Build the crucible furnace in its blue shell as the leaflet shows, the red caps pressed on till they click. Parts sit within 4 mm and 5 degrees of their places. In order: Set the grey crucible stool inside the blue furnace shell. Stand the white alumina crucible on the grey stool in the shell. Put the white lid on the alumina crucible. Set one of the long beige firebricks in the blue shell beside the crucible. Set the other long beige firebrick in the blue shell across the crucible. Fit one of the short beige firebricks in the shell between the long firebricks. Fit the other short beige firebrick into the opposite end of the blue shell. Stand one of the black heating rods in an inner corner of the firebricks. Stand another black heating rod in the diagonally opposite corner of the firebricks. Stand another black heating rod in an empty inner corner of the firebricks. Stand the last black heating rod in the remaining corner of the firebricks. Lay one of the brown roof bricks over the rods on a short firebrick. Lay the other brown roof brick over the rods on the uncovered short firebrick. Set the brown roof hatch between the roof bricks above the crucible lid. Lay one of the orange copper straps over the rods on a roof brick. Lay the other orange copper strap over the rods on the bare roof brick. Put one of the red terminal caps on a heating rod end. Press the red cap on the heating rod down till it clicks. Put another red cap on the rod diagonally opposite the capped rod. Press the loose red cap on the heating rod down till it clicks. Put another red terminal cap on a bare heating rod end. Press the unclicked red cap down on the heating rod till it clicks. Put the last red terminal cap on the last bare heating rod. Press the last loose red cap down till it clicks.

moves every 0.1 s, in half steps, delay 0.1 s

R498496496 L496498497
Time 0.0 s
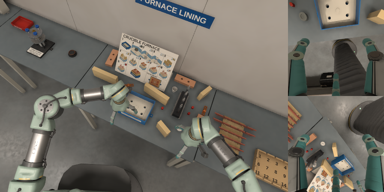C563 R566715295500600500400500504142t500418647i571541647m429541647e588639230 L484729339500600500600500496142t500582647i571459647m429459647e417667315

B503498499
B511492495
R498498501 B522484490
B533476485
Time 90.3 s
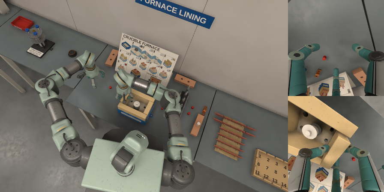C563 R486762378501600504409499541034t500472646i520513646m480512645e549707346 L433767410500600501409500542094t500555647i548472647m452473647e394699352

R501526497
R501520497
R501514497
hold
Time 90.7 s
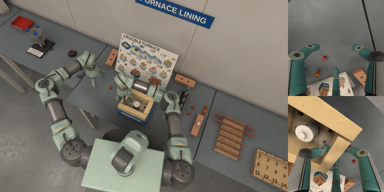C563 R485767378500600504409498541034t500472646i520513646m480512645e549711345 L433767410500600501409500542094t500555647i548472647m452473647e394699352

hold
hold
Rt500502500i501500500m499500501
Rt500499500i500500501m501500500
R503500496t500499500i501500500m499500500
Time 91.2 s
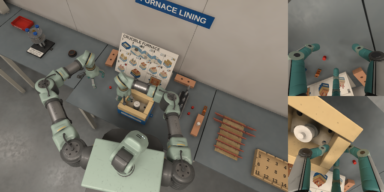C563 R485768378500600504409498541036t500471647i520514646m480513646e549712345 L433767410500600501409500542094t500555647i548472647m452473647e394699352

R503500496t500498500i502500500m498500500
Rt500497500i503501500m496501500
Rt500493500i510504500m492503500
Ri511504500m491504501
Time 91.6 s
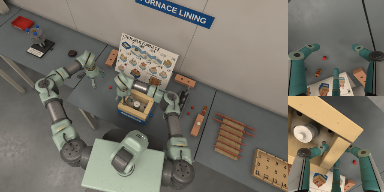C563 R485768378500600504409498541041t500468647i522515647m477514646e549712345 L433767410500600501409500542094t500555647i548472647m452473647e394699352

Rt500497500i507503500
Ri503501500
Rt500501500
R501486497
R501468497
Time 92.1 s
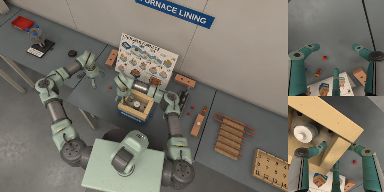C563 R485768378500600504409498541055t500464647i531518647m470518647e549712345 L433767410500600501409500542094t500555647i548472647m452473647e394699352

R511446495
R531432492
R562432486
R593440480
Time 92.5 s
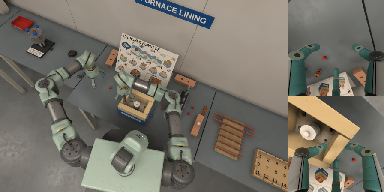C563 R487762378500600504409498541055t500464647i531518647m470518647e551708346 L433767410500600501409500542094t500555647i548472647m452473647e394699352

R617454475
R629464474498502501500
R633470472
R634470474
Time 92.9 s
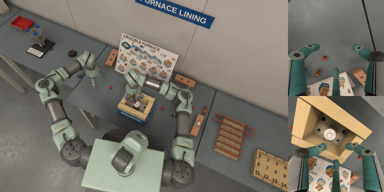C563 R503754375500600504409498541055t500464647i531518647m470518647e567703345 L433767410500600501409500542094t500555647i548472647m452473647e394699352

R633472472497500499500
R633474472
R633476472497500499500
R635476471
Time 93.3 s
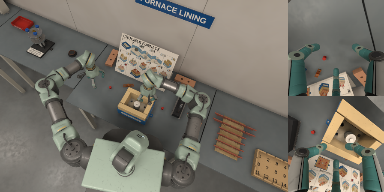C563 R524750371500600504409498542055t500464647i531518647m470518647e587701339 L433767410500600501409500542094t500555647i548472647m452473647e394699352

R636474473497500499500
R635474471
R633476472497500499500
R633478472
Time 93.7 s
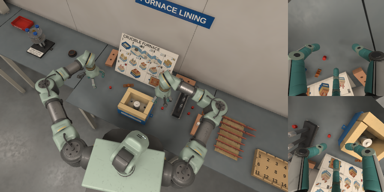C563 R545746367500600502409499542055t500464647i531518647m470518647e604698329 L433767410500600501409500542094t500555647i548472647m452473647e394699352

R631480473497502499500
R625482474
R609488477
R584496482
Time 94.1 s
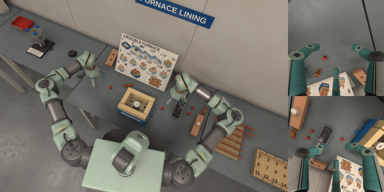C563 R566743363500600501409499542055t500464647i531518647m470518647e619694316 L433767410500600501409500542094t500555647i548472647m452473647e394699352

R557500489
R530502492
hold
R503498496500500500500
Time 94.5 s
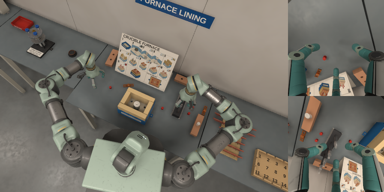C563 R577743361500600501410500543055t500464647i531518647m470518647e625694309 L433767410500600501409500542094t500555647i548472647m452473647e394699352

hold
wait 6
R499498498
R497498499
hold
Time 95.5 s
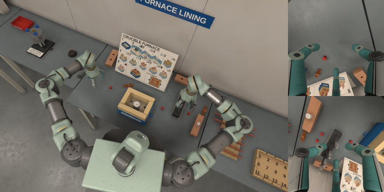C563 R577743360500600501410500543055t500464647i531518647m470518647e625694309 L433767410500600501409500542094t500555647i548472647m452473647e394699352

hold
hold
hold
R496510497t500509500i493496500m507495500
R496524497t500512500i489494500m510494500
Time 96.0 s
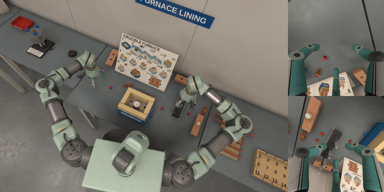C563 R577743361500600501410500543055t500464647i531518647m470518647e625694309 L433767410500600501409500542094t500555647i548472647m452473647e394699352

R496540497498500501500t500512500i489494500m510494500
R496548497t500503499i496498499m504498499
R498548496t500512496i486492494m514492494
R499544498t500502499i497498499m503499499
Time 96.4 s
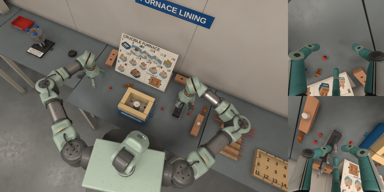C563 R576749361500600500410500543032t500476646i521512646m479512646e624697309 L433767410500600501409500542094t500555647i548472647m452473647e394699352

R501536497t500511496i487492494m513493494
R501528497t500498502i503502503m497502503
R501516497t500505499i494496498m506496498
Rt500511495i487492492m513492492
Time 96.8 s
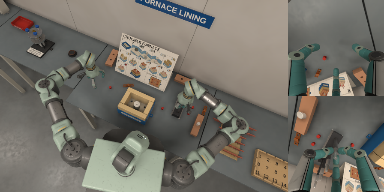C563 R576755361500600500410500543016t500483645i513508644m487508644e624701309 L433767410500600501409500542094t500555647i548472647m452473647e394699352

Rt500497501i504502502m496502502
R499498498t500493503i508505504m492504504
Rt500492504i510506505m491505505
Rt500496502i505503502m495503502
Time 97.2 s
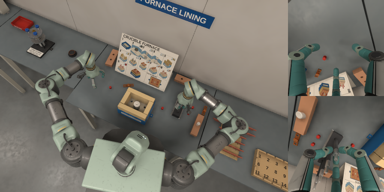C563 R577756361500600500410500543021t500481646i516509646m484509646e624702309 L433767410500600501409500542094t500555647i548472647m452473647e394699352

Rt500499500i501501500m499501500
Rt500501499
hold
hold
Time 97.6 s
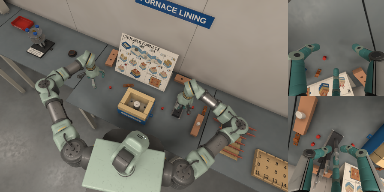C563 R576756361500600500410500543026t500479647i518511647m482511646e624702309 L433767410500600501409500542094t500555647i548472647m452473647e394699352

hold
Rt500503500i497498500m502498500
Rt500505500i496497500m504498500
Rm504498500
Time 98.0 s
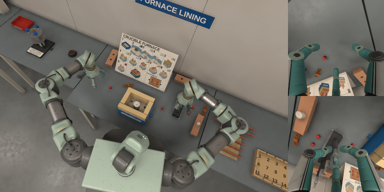C563 R576756361500600500410500543023t500481646i517510647m483510646e624702309 L433767410500600501409500542094t500555647i548472647m452473647e394699352

Rt500505500i496497500m504498500
Rt500504500i496498500m504498500
Rt500505500i496498500m504497500
Rt500505500i495498500m504497500
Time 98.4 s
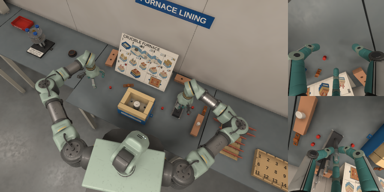C563 R576756361500600500410500543013t500486647i513507647m487508647e624702309 L433767410500600501409500542094t500555647i548472647m452473647e394699352

Rt500503499i495497498m505497498
Rt500512493i483490489m517490489
Rt500521486i473484478m527484478
Rt500525483i469483474m531482474
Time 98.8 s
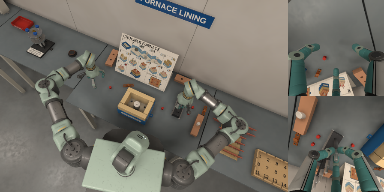C563 R576756361500600500410500543009t500488646i511506646m489507646e624702309 L433767410500600501409500542094t500555647i548472647m452473647e394699352

Rt500524484i470484475m530483475
Rt500523485
R501480497
R501462497
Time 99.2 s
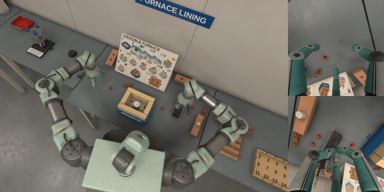C563 R576756361500600500410500543007t500490645i510506646m490507646e624702309 L433767410500600501409500542094t500555647i548472647m452473647e394699352

R499442498
R498428496500498500500
R499412498500496500500
R496398497500492500500
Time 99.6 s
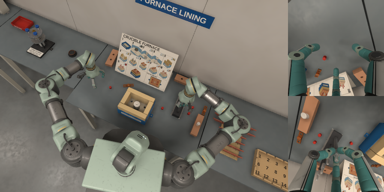C563 R576748361500600500409500542007t500490645i510506646m490507646e624698309 L433767410500600501409500542094t500555647i548472647m452473647e394699352

R493380499500488500500
R484368499500484500500
R457378503500480500500
R426400508500476500500
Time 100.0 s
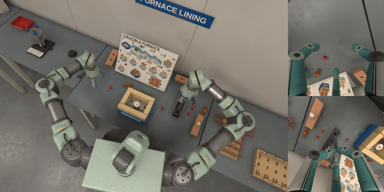C563 R575730361500600500407500536007t500490645i510506646m490507646e623687310 L433767410500600501409500542094t500555647i548472647m452473647e394699352

R393436513500474500500
R371466517500472500500
R359486516500472500500
R353496517500472500500
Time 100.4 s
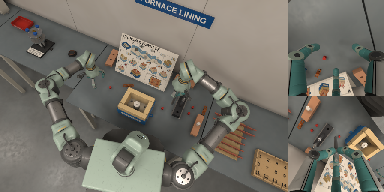C563 R559719363500600500403500523007t500490645i510506646m490507646e614678319 L433767410500600501409500542094t500555647i548472647m452473647e394699352

R353498517500472500500
R353500517500474500500e385502575
R358508514501474502500e384512569
R367524515501476502500
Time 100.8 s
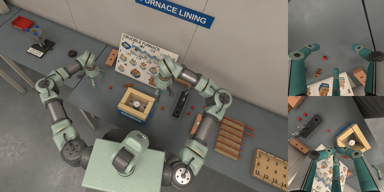C563 R535719367500600499400500508007t500490645i510506646m490507646e598676332 L433767410500600501409500542094t500555647i548472647m452473647e394699352

R399560511501476502500
R432594506503478501500
R468612502503484501500t500522485m529482475
R488606499501490502500
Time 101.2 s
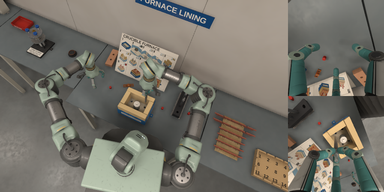C563 R519729369500600500400500495007t500490645i510506646m490507646e583682340 L433768410500600501409500542094t500555647i548472647m452473647e394699352

R498586496501494502500
R500566496
R500540496
hold
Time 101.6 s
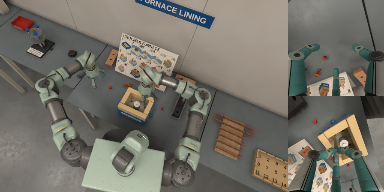C563 R518744369500600500400500491007t500489645i510506646m489507646e582693341 L433767410500600501409500542094t500555647i548472647m452473647e394699352

R501504497
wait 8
R503496496
hold
hold
R512508497501500502500
